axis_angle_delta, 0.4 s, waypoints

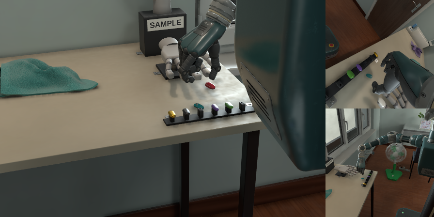R 560 46 72, 6 3 -100, -44 90 0, 33, tips 16 10 118, 17 72 108, 6 43 74, -10 40 66, -22 39 60. Base. Camera -444 301 534, 88 -15 -46, -17 -98 -2

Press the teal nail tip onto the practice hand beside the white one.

position: 0.1 -0.1 -1.3; rotation: 0.05 0.09 1.00 1.2; gripper: 1.5; thumb: 0.2 1.7 -1.1; index: 0.1 -0.5 0.0; middle: 0.0 0.0 0.0; ring: 0.0 0.0 0.0; little: 0.0 0.0 0.0
base: 0.0 0.0 0.0
